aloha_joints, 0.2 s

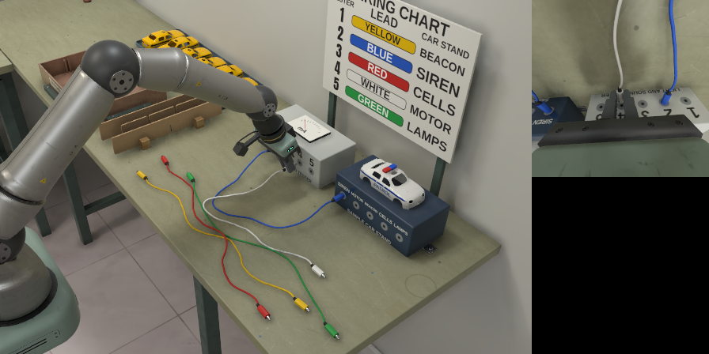R joints 8 40 7 86 -5 32 -1, 707 -40 50, 37 0 -93, 0 100 0, 12. Torso joints 419. Camera -21 -924 919, 47 63 -62, 80 -60 0
[0.146, 0.695, 0.114, 1.505, -0.081, 0.566, -0.011, 0.11, 0.419]

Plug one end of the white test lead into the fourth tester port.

[0.146, 0.704, 0.114, 1.488, -0.081, 0.573, -0.012, 0.00, 0.419]
